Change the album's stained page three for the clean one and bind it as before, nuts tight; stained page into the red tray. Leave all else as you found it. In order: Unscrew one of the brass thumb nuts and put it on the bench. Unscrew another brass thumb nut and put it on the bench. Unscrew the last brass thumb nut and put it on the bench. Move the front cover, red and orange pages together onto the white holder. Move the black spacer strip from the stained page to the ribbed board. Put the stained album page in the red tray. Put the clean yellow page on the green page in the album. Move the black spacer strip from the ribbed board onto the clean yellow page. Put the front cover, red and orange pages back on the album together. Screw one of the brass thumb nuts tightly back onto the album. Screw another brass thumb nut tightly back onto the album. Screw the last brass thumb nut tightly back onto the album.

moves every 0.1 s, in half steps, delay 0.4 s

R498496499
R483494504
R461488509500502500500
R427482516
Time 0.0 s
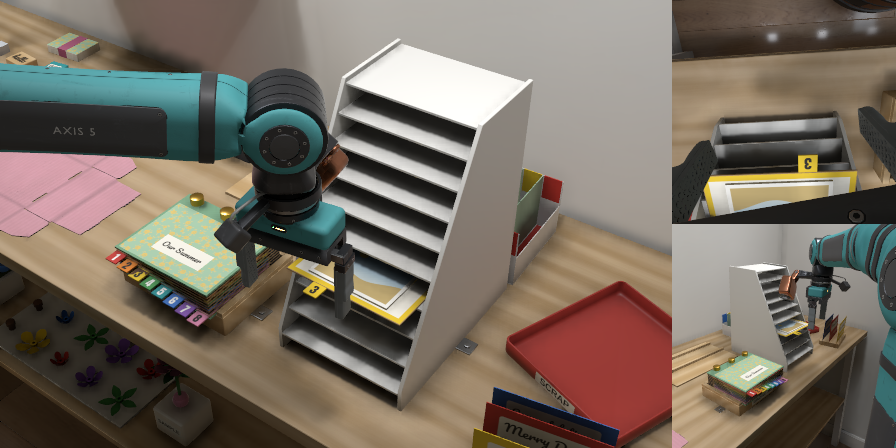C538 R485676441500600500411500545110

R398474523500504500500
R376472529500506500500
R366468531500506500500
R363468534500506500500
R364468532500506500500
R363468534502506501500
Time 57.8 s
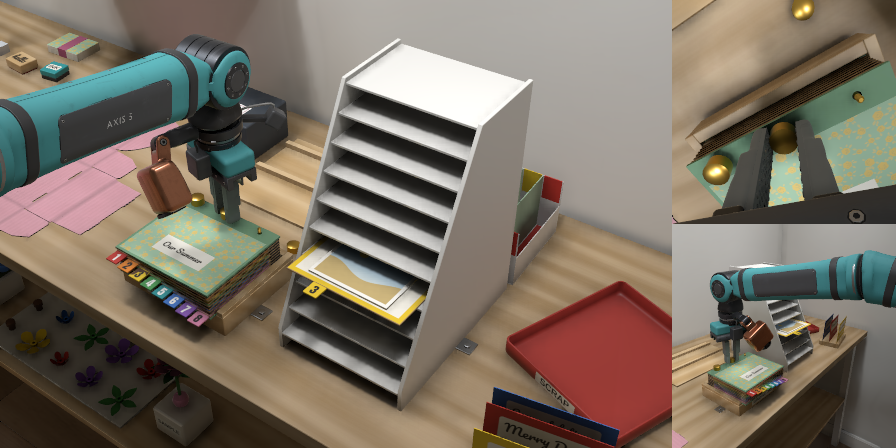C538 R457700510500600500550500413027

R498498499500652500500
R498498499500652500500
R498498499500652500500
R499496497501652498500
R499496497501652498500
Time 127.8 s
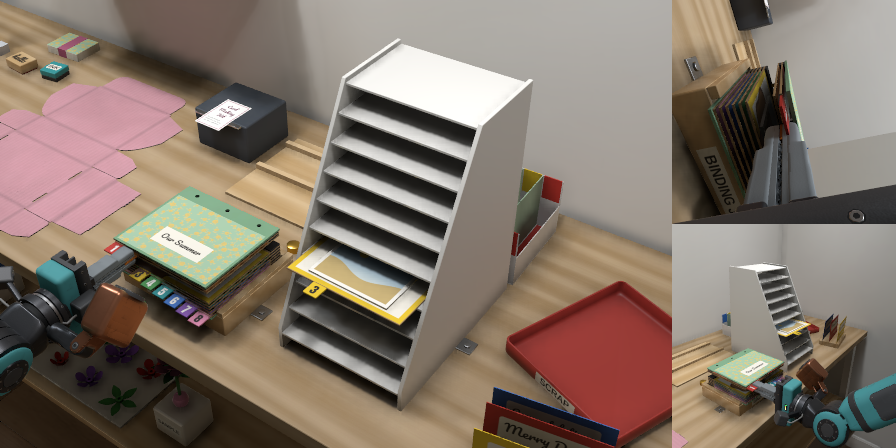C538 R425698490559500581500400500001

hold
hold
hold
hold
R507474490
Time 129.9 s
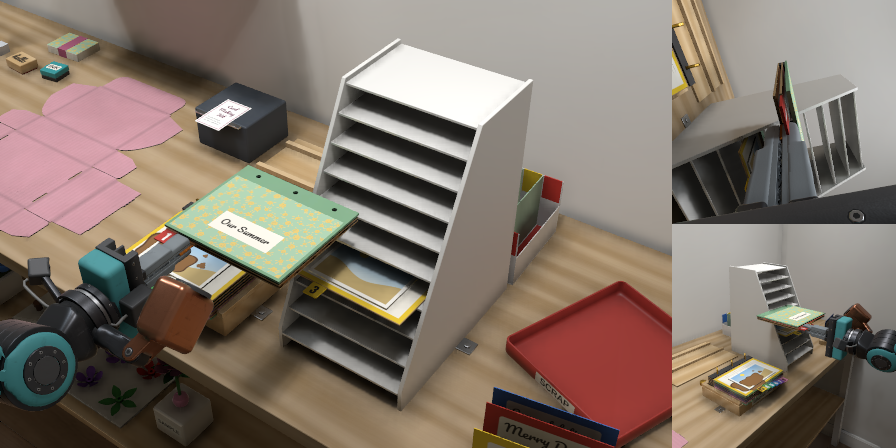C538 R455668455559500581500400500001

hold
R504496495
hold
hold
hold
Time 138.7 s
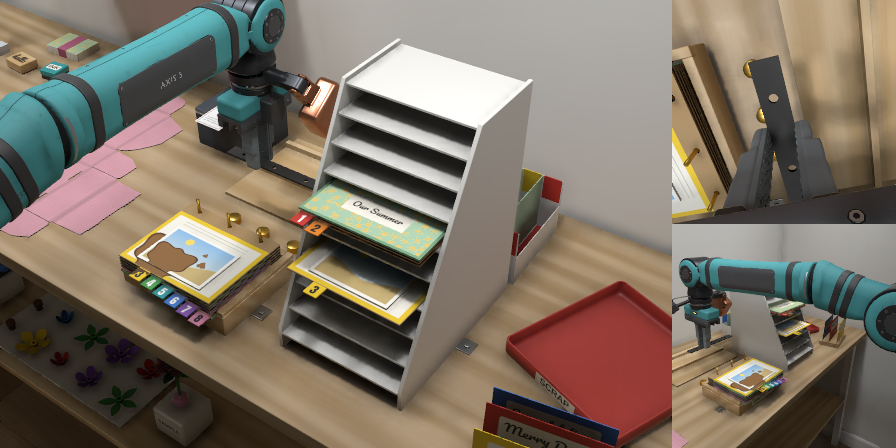C538 R471694538500600500560500580019

R502590501
R500564500
R498544499
R498524499
hold
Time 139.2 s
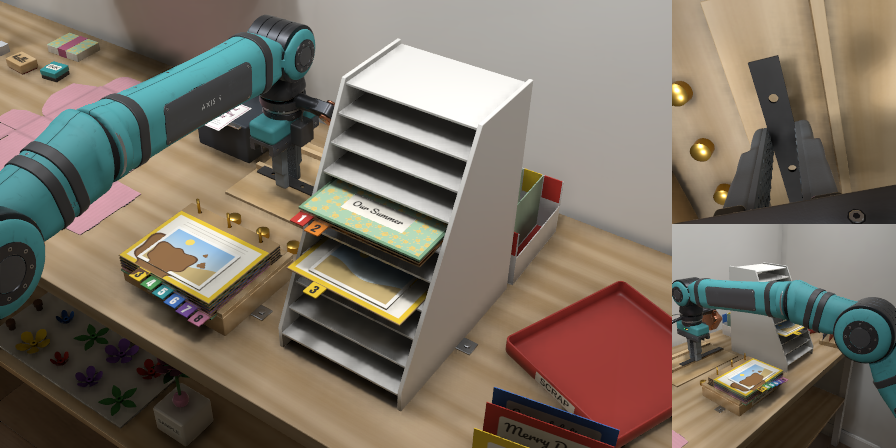C538 R477712545500600500560500580019

hold
hold
R498498499500500500511
hold
hold
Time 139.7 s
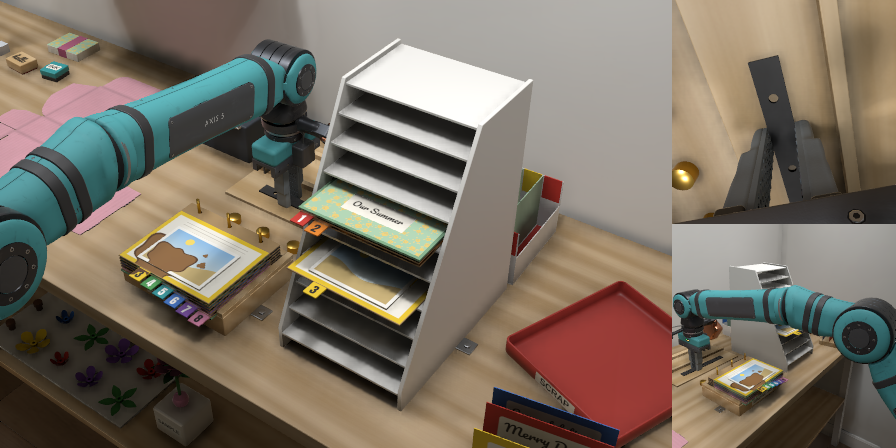C538 R477719545500600500560500580019

hold
R498492499
R498470499
R498440499
R495402496
R488378488500500500540
R463384464500500500540
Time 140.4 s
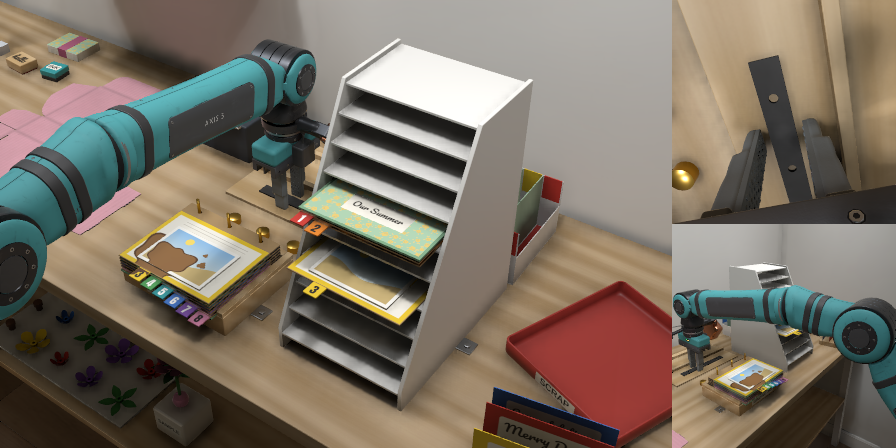C538 R477719545500600500560500580030

R438404438500500500540
R413434414500500500540
R399456402500500500525
R393470395
R391476394
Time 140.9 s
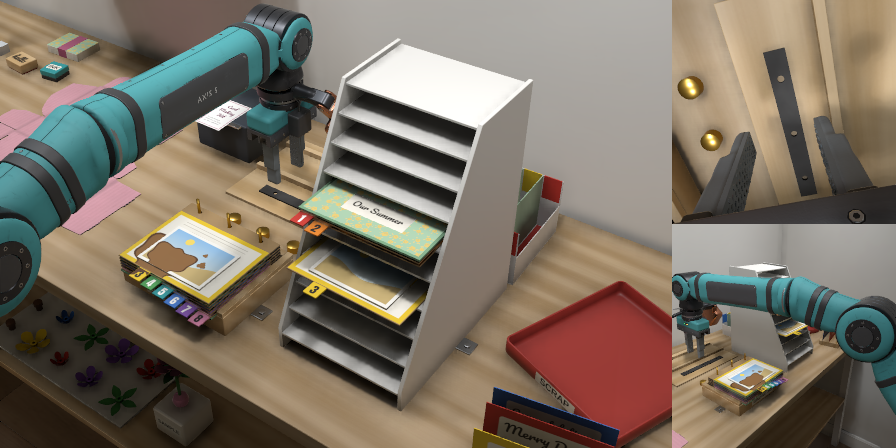C538 R475701542500600500560500580068

R392476392
R391476394
R395476395
R401478402
R418482418
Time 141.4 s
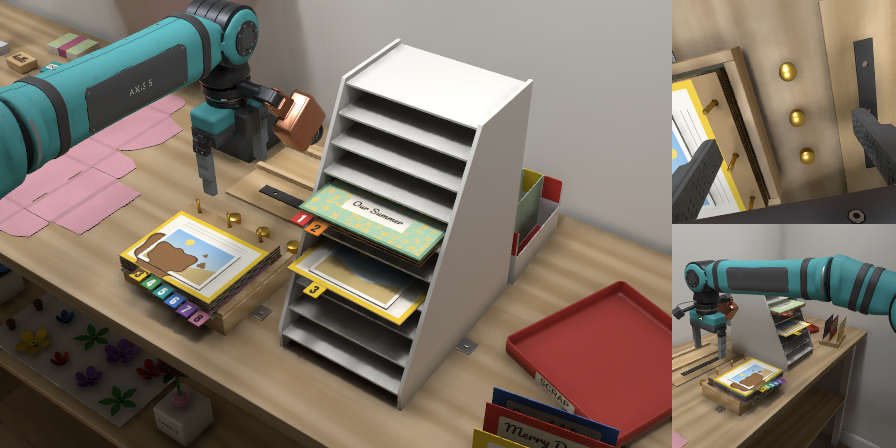C538 R457693525500600500560500580101

R439486441
R465492465
hold
hold
hold
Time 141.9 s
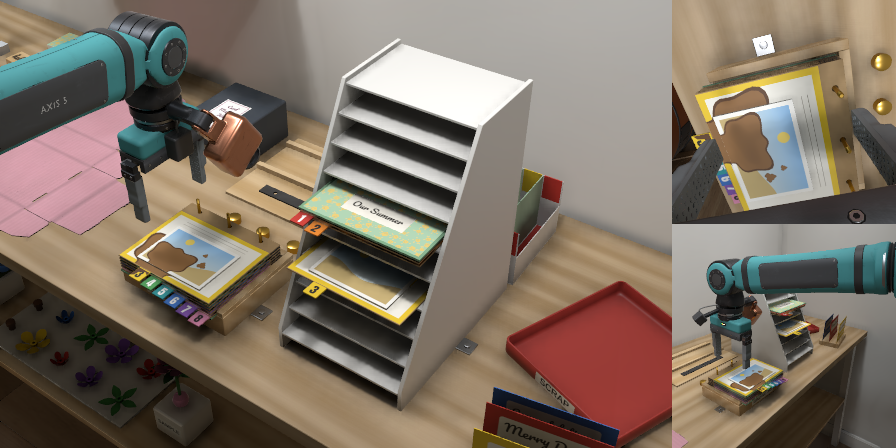C538 R437689506500600500560500580101

hold
R504518495500500500497
R508542492
R514568489
R515580487
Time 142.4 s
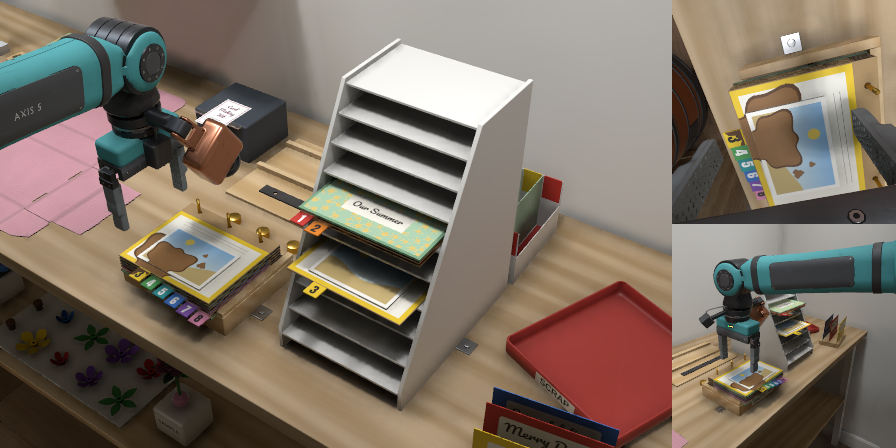C538 R433689502500600500560500580101

R511572490
R505554493
R502530496
hold
hold
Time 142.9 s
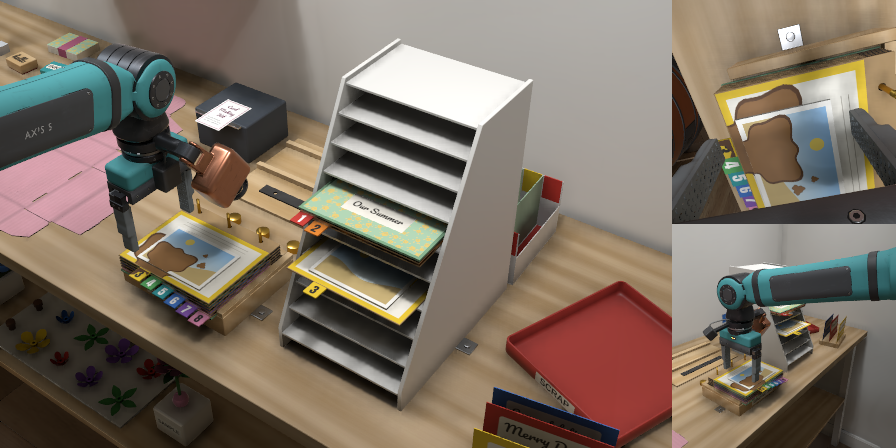C538 R435701500500600500560500580098

R499498497500498500460
R498498499500500500460
R498498499500500500460
R498498499500500500490
R498498499500500500490
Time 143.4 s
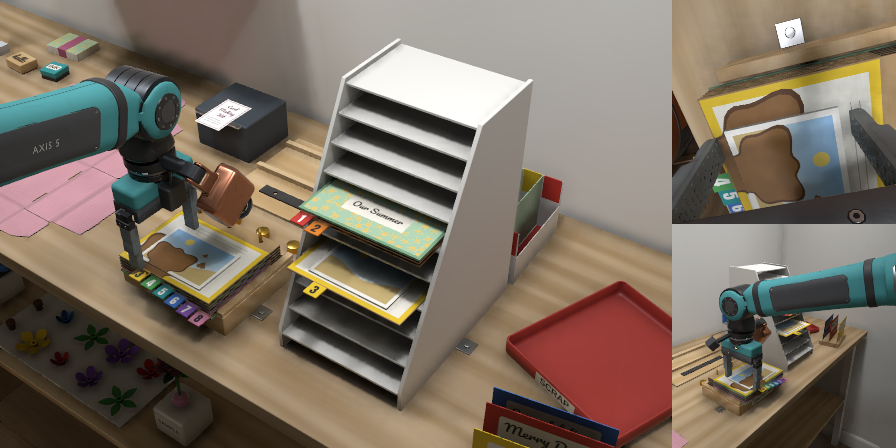C538 R435705500500600500560500580084

R499498497500500500490
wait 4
R498482499
R498468499
R498454499
R497450497
R490458487
R481468474
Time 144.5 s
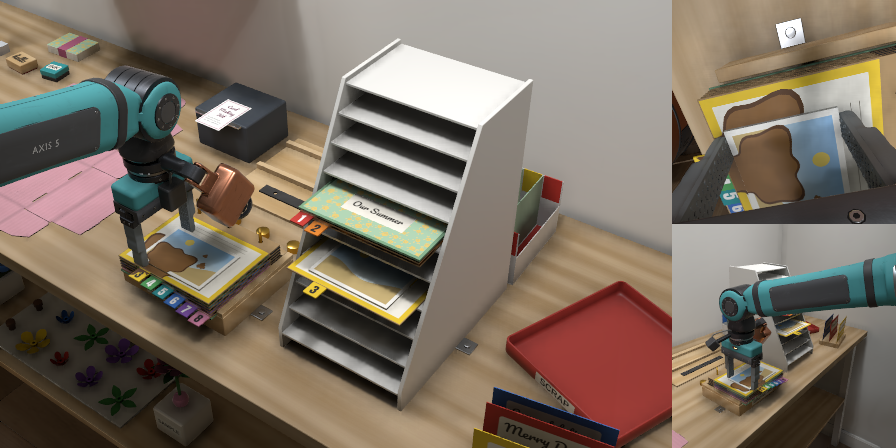C538 R435704500500600500560500580083

R476482465
R476490465
R483496475
hold
R496498494
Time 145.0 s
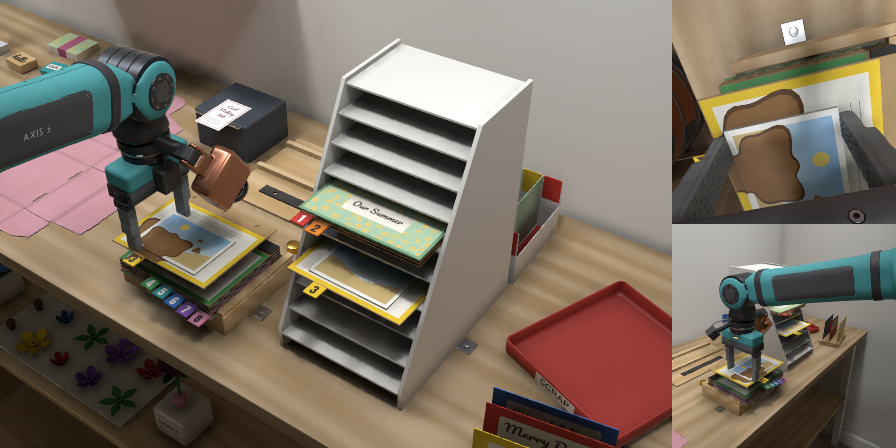C538 R434697498500600500560500580083

hold
hold
hold
R506486476501492498500
R513474449502482494500
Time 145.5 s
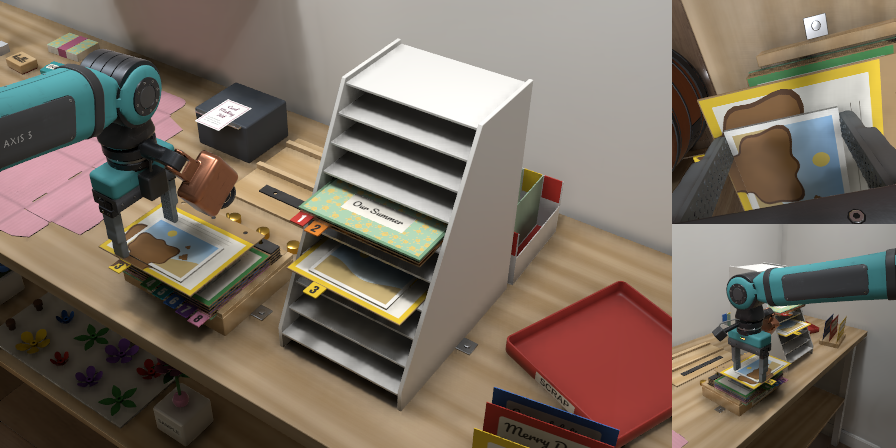C538 R431696494500600500560500580083

R524456415501470492500
R531444389503460488500
R536438376503456488500
R539436371503452488500
R540434369503452488500
R541436370502452486500
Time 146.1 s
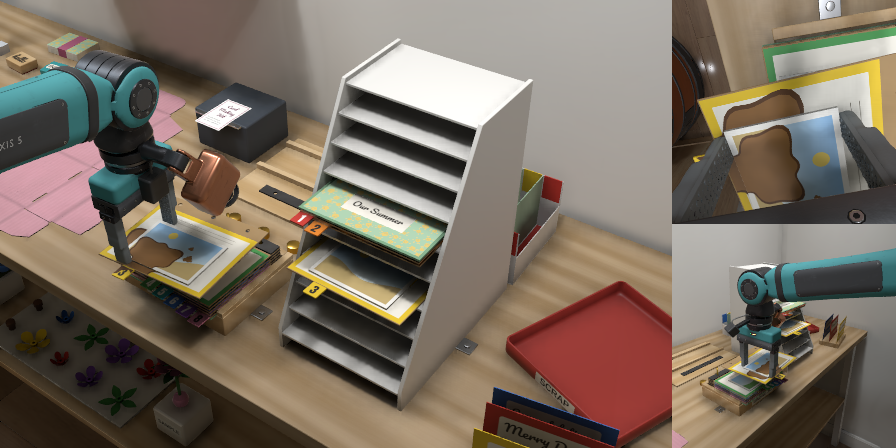C538 R433692486502600501551498586083

R545438376502452486500
R549442382502452486500
R557448394504450486500
R563454405504450486500
R570460419504450486500
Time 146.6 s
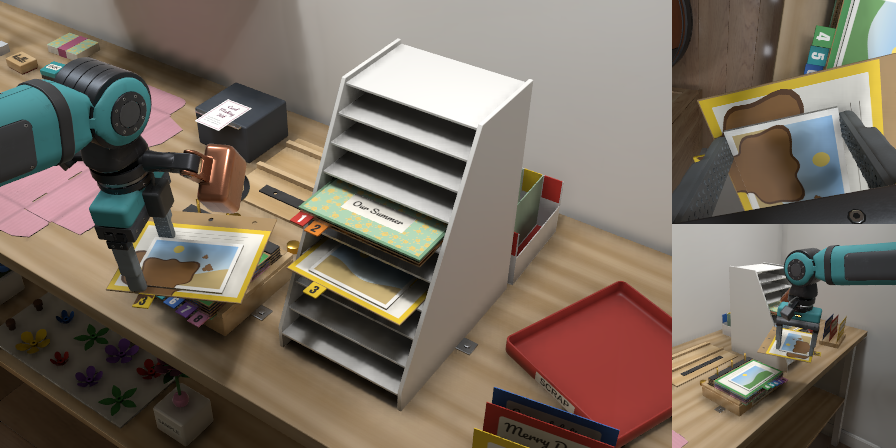C538 R441680461509599505520493598083

R574464430502450486500
R580470441502450486500
R585476450502450486500
R590480458504450486500
R594484465504450486500
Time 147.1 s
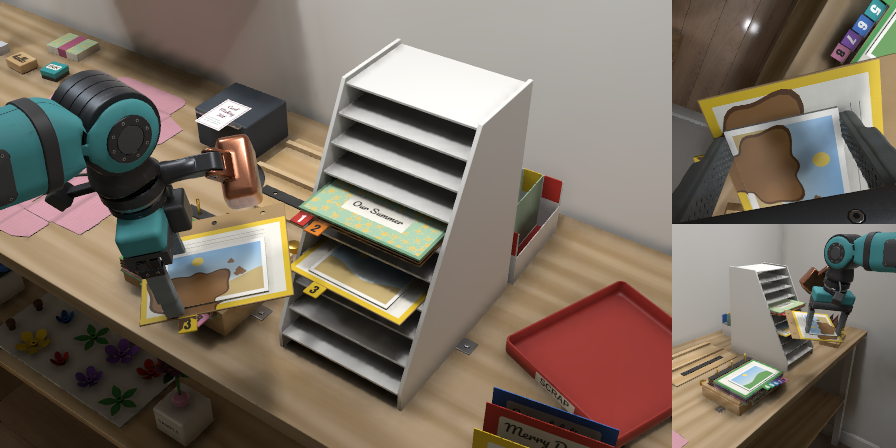C538 R453670441515598512486490598083

R597488472504450486500
R599490478504450486500
R603492484504450486500
R603496488504450486500
R604496491504450486500
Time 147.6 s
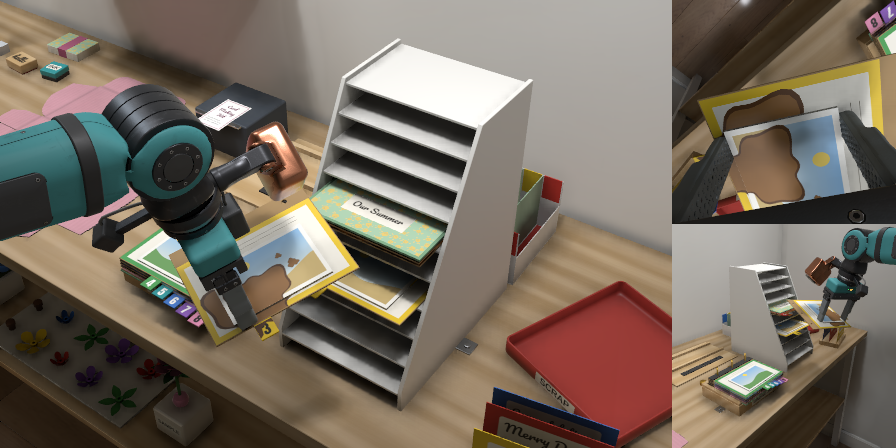C538 R473666432519596521449491586083

R604496491504452486500
R600496491504452486500
R594496490503456488500
R573496492502464490500
R551498494501476492500
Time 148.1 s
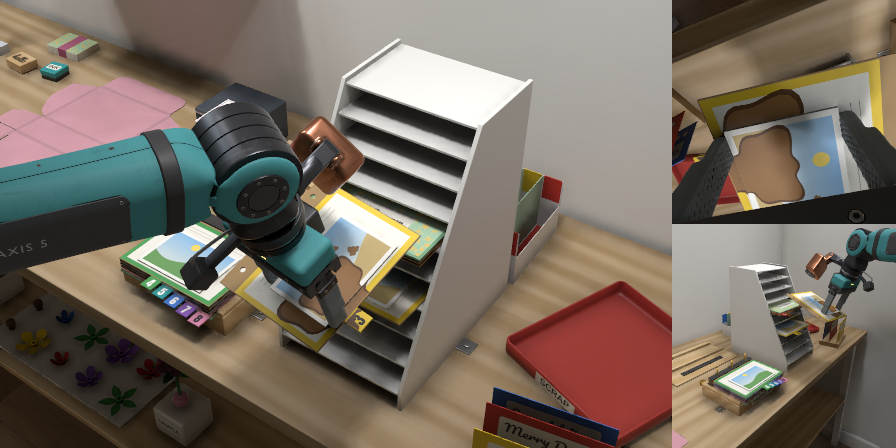C538 R494666429518594530422495563083

R525496498502486494500
hold
R501496498
R498496499500500500500
R498498499
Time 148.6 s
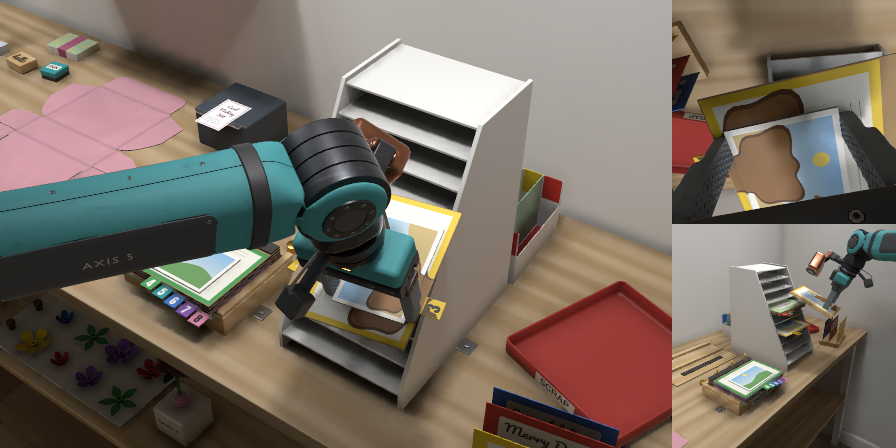C538 R508666428517592535410500543083

hold
R509498493500502500500
R532502481499504502500
R565508465497510501500
R596514450497514503500
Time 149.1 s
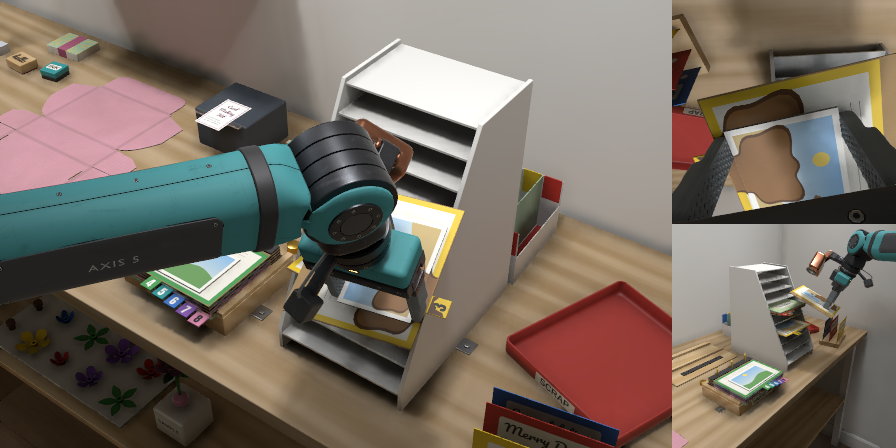C538 R509666428517592535409500542083

R616518439497518503500
R627516433497520503500
R633518436497522503500
R636520443495524502500
R639524462495526502500
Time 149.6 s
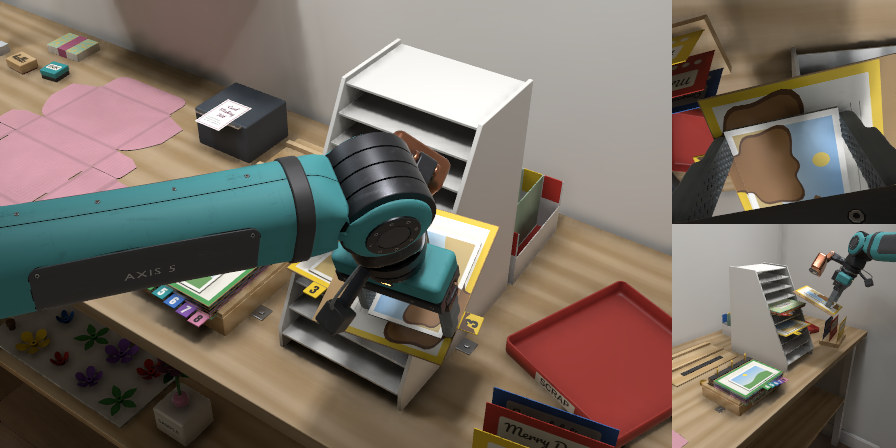C538 R521668422517593533412499548083

R640528484495530502500
R636530513494532504500
R626532546494534504500
R611532576492534503500
R591530603494532504500
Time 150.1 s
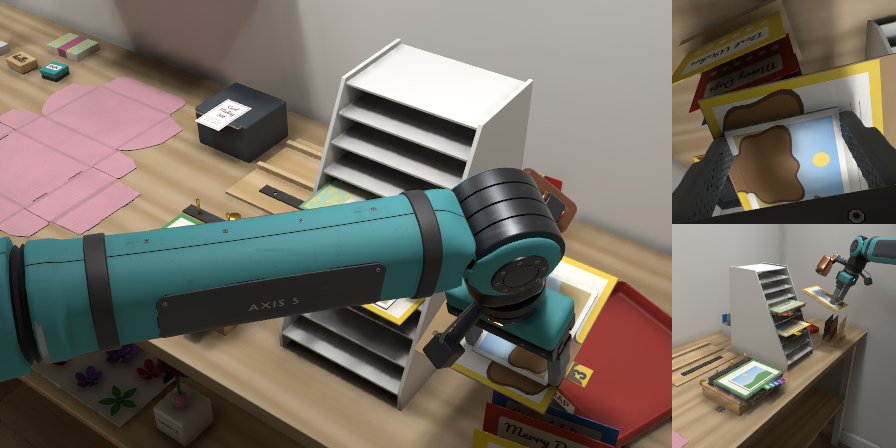C538 R546672412519594528420498560083

R572532616494530504500
R555540624493528506500
R540562613489522510500
R528590591486518518500
R518614558483510525500
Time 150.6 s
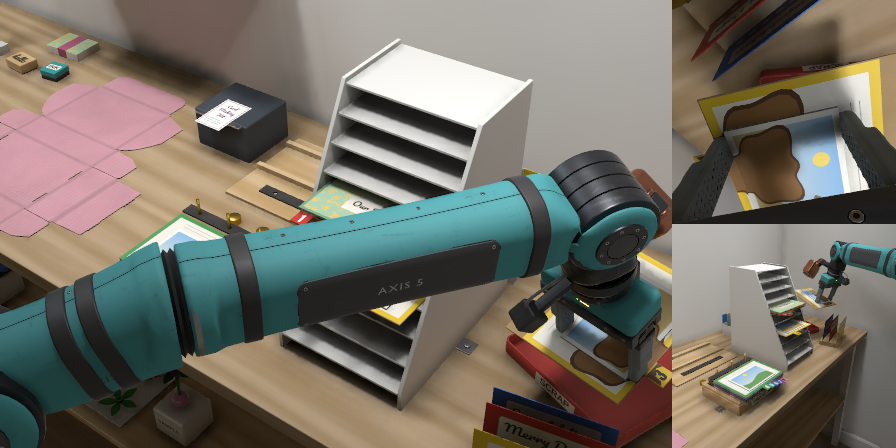C538 R570679423521596519436499577083

R511628531481506529500
R503620512484502528500
R499596502486502522500
R498560499492500514500
R496528498
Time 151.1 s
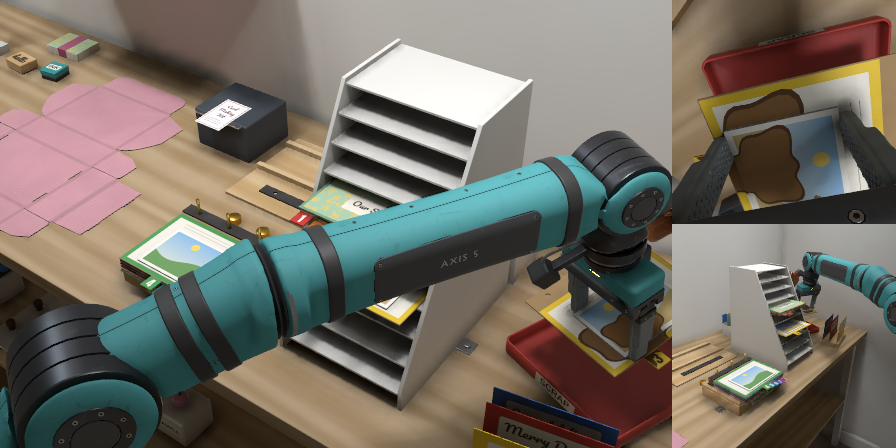C538 R577694442513599508447500585083

R496508500
hold
hold
R498498499
R499500497
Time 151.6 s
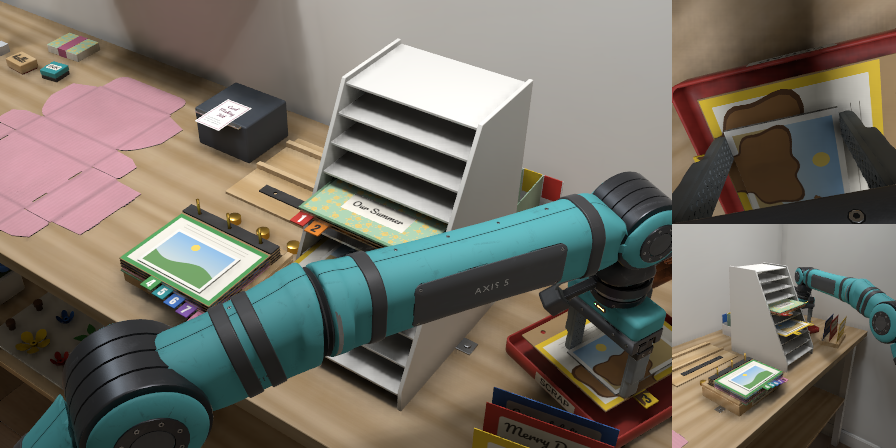C538 R578710443500600500448500585083

R502518494500500500500
R506540492
R506550492
R503546493
R500528496500500500500
hold
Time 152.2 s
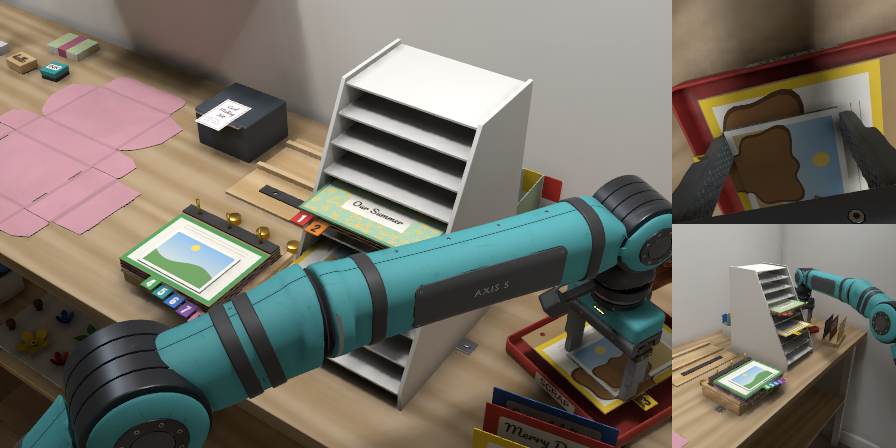C538 R578712443500600500448500585083

hold
hold
R498500499500500500517
hold
hold
hold
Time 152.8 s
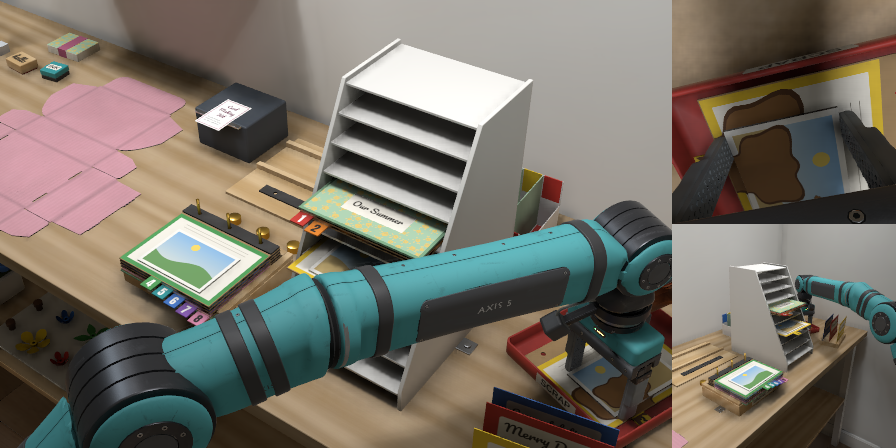C538 R579719442500600500448500585083

R496486498
R496460498
R494422498502500494500
R493384497507500490500
R485366489508502486500
R475360476511504485500
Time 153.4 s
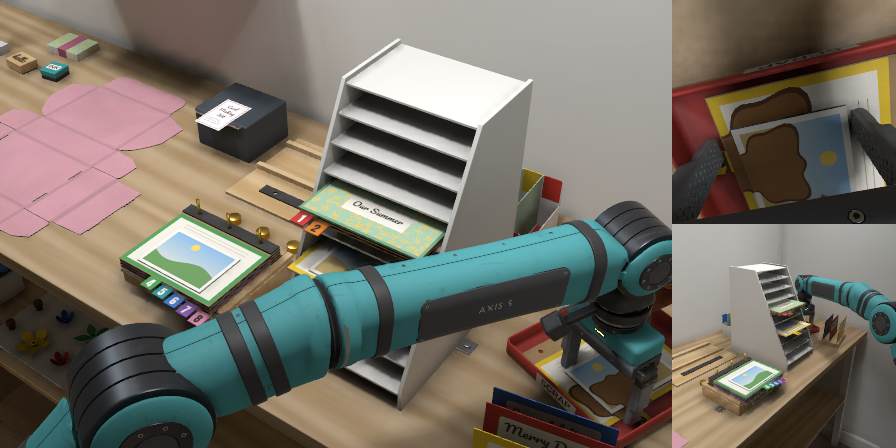C538 R579718442500600500448500585100

R459378454512510488500
R438408427515516491500
R418436412515524496500
R399452410515528500500
R386456422516534503500
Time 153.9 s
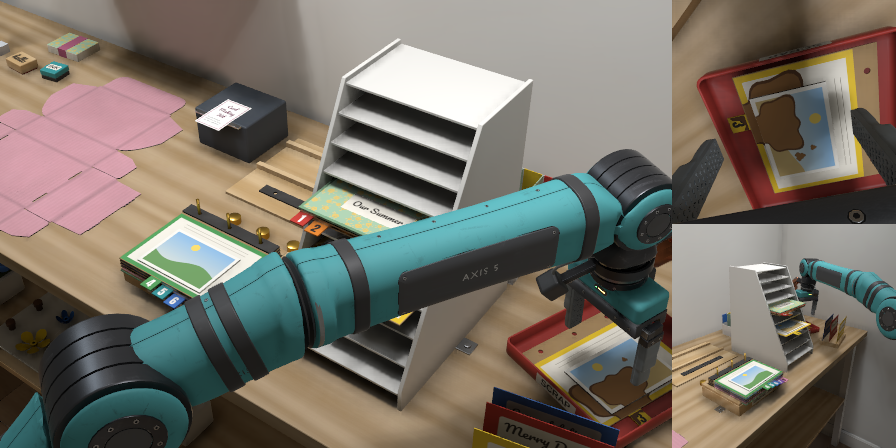C538 R577697440507600504449500586100

R374454439515536505500
R367448455517538505500
R364444471517540505500
R362440486518542508500
R363440499518542508500
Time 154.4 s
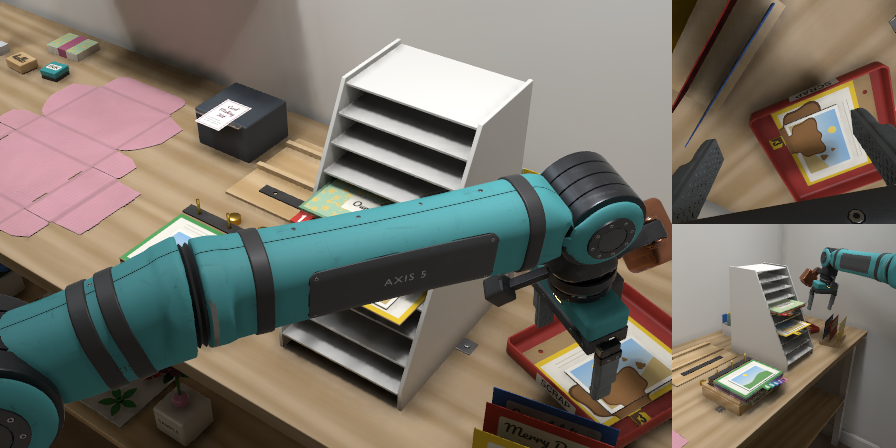C538 R557685424510598514467490594100

R363440510519542506500
R364444522519542506500
R363448534520544504500
R365456546520544504500
R368462558521544502500
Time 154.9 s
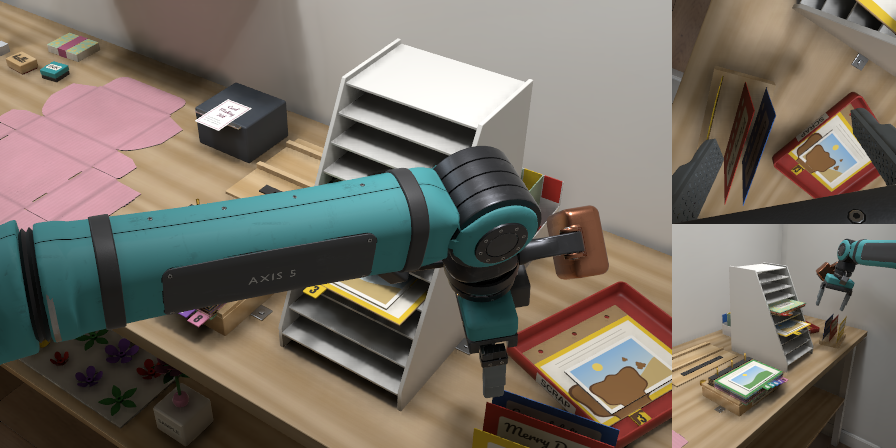C538 R533675421511597522492478597100

R372468569521542502500
R379474578521542502500
R384480587521542502500
R388486593520540500500
R395490596520540500500
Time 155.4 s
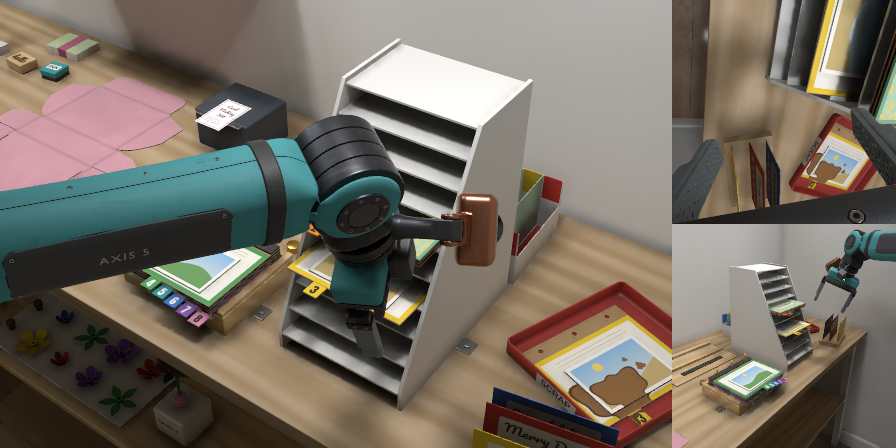C538 R507666429517593531522465591100

R408492586518534499500
R429494567513526499500
R454496545509516500500
R475496522
R490498509
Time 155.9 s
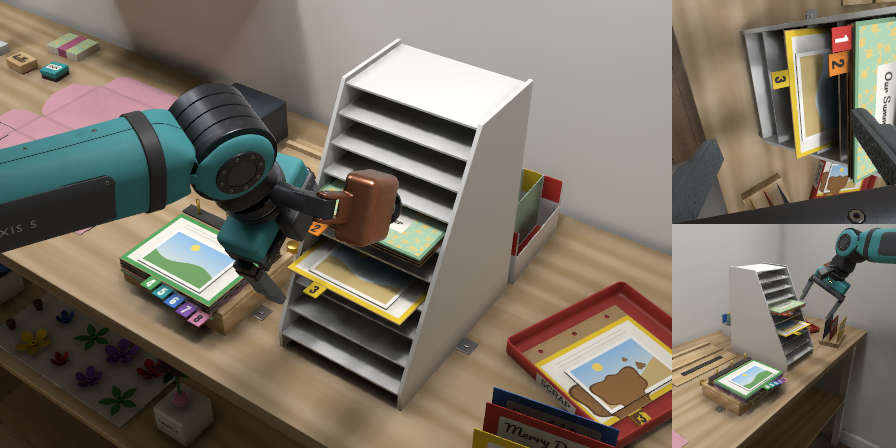C538 R483663448528588538548453574100

hold
hold
R499500497502502494460
R502504496505506489460
R504510491510512478460
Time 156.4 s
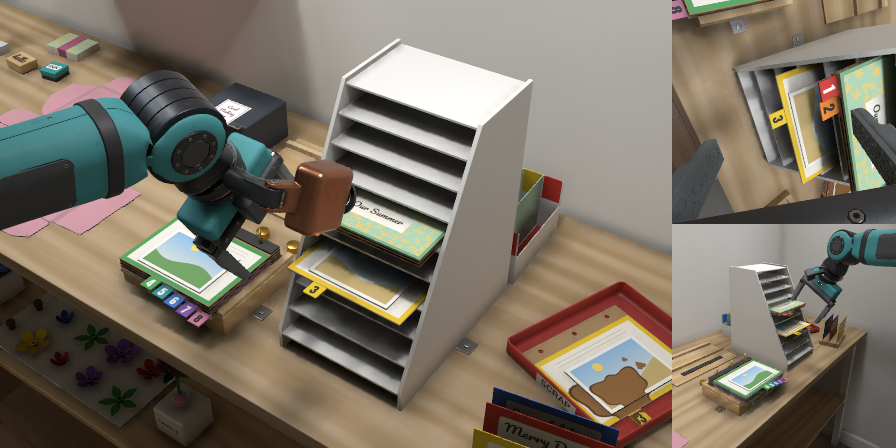C538 R478663454531587539553450569100

R507516488514516469460
R508520486519516462466
R509522484522516459500
R509522484525514458500
R507522483526512459500
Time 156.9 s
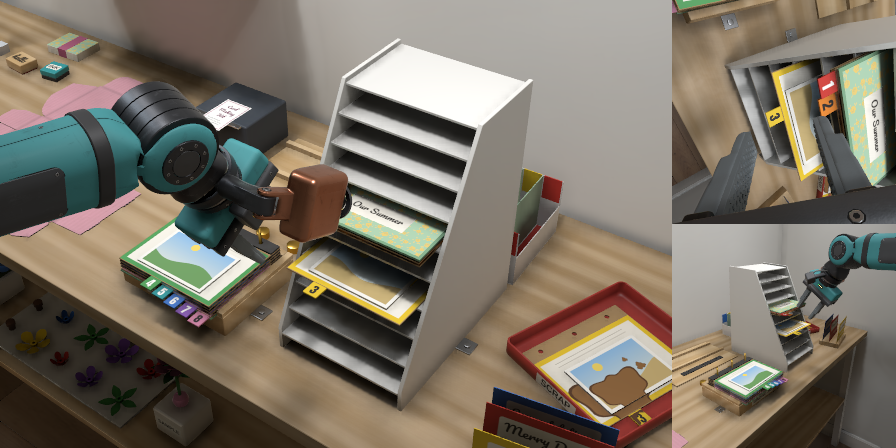C538 R479664453538583540552445565035

R507522483529508458500
R507524483531504459500
R506526485534500462500
R506528487536496463500
R507532488537492466500
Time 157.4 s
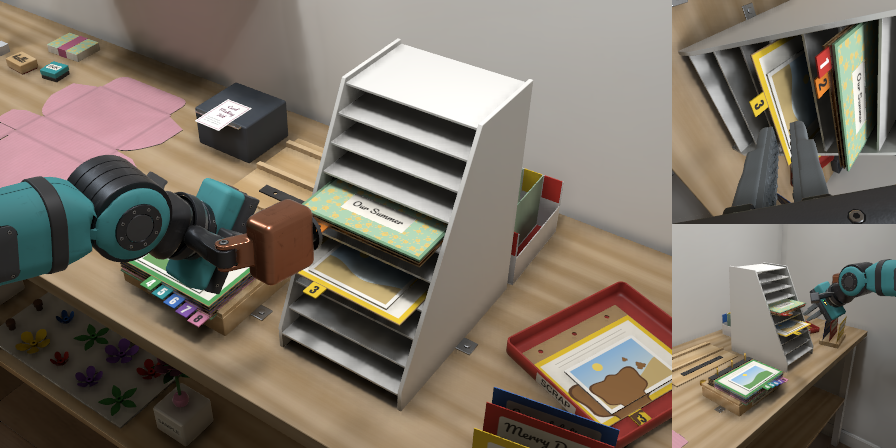C538 R481669451562563546540423551011

R506536492538488468500
R505540498538482473500
R506546502540478478500
R507550509538474482500
R509554515538472488500
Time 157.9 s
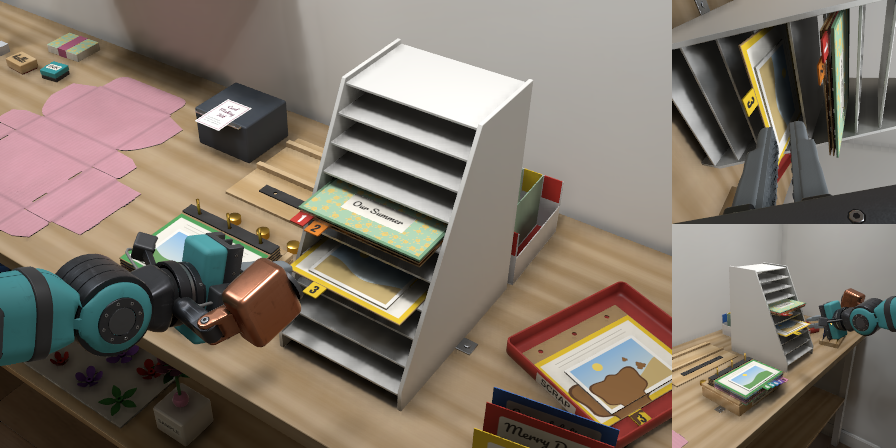C538 R483676448575530560515405529011

R515544526529474493500
R519532532521480496500
R517514527512488498500
hold
hold
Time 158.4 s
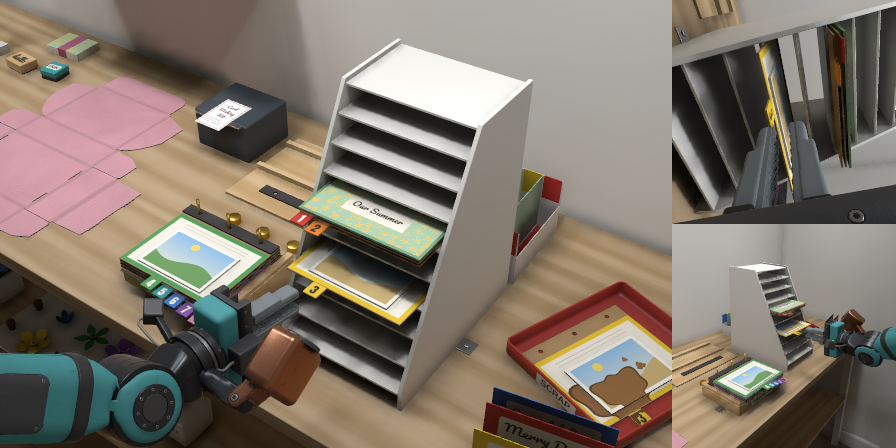C538 R485686450565505576501400505011

hold
R498498499
hold
hold
R503496508
R509494515501500498500
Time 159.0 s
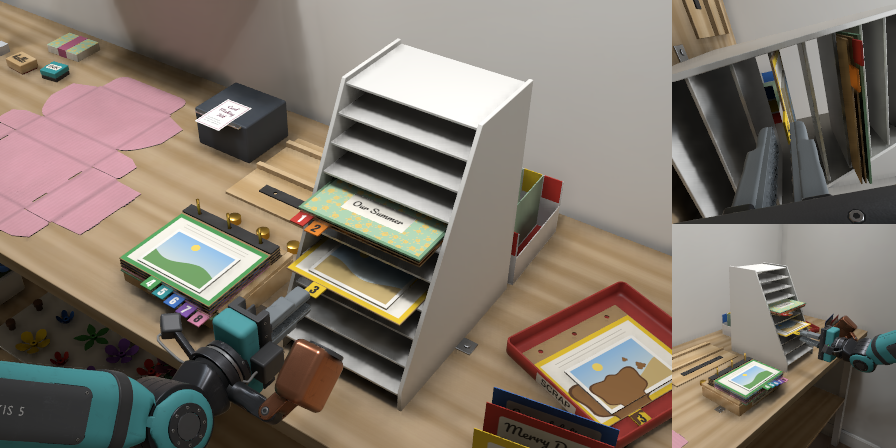C538 R487688454561500579500400500011

R516494524
R517494525
R515496520
R511496516
hold
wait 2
